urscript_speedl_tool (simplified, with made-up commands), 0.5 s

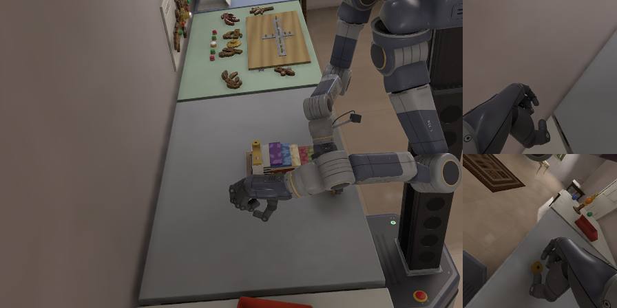R 171 928 1023, 0 100 0, 9 0 -100, 18, tips 17 24 106, 17 70 108, 7 44 74, -10 40 66, -22 39 60. L -73 752 774, -54 84 -9, 82 49 -30, 18, tips 17 -24 107, 17 -70 108, 6 -44 74, -10 -40 66, -21 -39 60. Base. Camera 944, -8 60 80, 99 14 0

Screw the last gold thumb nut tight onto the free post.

right: speedl(in_tool([0.001, -0.001, 0.025, 0.00, 0.00, -0.03]), a=5)
right: rq_move(229)
right: set_thumb([0.001, 0.011, -0.001])
right: set_index([0.000, -0.015, 0.000])
right: set_middle([0.000, 0.000, 0.000])
right: set_ring([0.000, 0.000, 0.000])
right: set_little([0.000, 0.000, 0.000])
left: speedl(in_tool([0.000, 0.000, 0.000, 0.00, 0.00, 0.00]), a=5)
left: rq_move(206)
left: set_thumb([0.000, 0.000, 0.000])
left: set_index([0.000, 0.000, 0.000])
left: set_middle([0.000, 0.000, 0.000])
left: set_ring([0.000, 0.000, 0.000])
left: set_little([0.000, 0.000, 0.000])
set_base([0.000, 0.000, 0.000])
